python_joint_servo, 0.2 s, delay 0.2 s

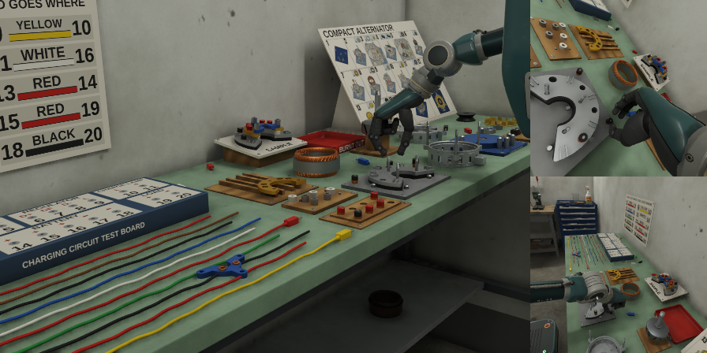R joints 82 76 -99 89 104 -39 -26, 546 -378 43, -1 0 -100, 86 50 -1, 21, tips 15 28 124, 24 65 125, 6 65 125, -10 40 66, -21 39 60. Torso joints 711. Base. Camera -178 815 368, 66 -71 -27, -74 -67 -4
arm.servo_j([1.427, 1.324, -1.728, 1.551, 1.818, -0.676, -0.459])
arm.gripper.move(0.021)
arm.move_thumb(0.015, 0.028, 0.124)
arm.move_index(0.024, 0.065, 0.125)
arm.move_middle(0.006, 0.065, 0.125)
arm.move_ring(-0.010, 0.040, 0.066)
arm.move_little(-0.021, 0.039, 0.060)
torso.move(0.711)
base.move(0.000, 0.000, 0.000)

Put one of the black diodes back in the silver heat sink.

arm.servo_j([1.431, 1.310, -1.757, 1.546, 1.819, -0.651, -0.456])
arm.gripper.move(0.022)
arm.move_little(-0.022, 0.039, 0.060)
torso.move(0.710)
